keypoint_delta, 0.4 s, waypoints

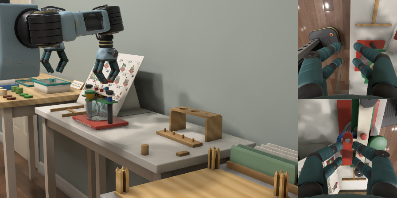R -177 248 1811, 0 100 0, -84 0 -55, 13, tips 19 -14 130, 19 15 130, -19 16 130, -19 -17 131. L -401 209 1851, 0 100 0, 84 0 55, 22, tips 19 19 131, 19 -19 131, -19 -19 131, -19 19 131. Base. Camera 430, 0 18 98, 100 0 0

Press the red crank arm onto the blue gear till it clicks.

R501500498489499493511499507t500512495i500479490m500477488r500522490 L500500500496500497503500502t500501500i500500500m500500500r500499500 B500500500
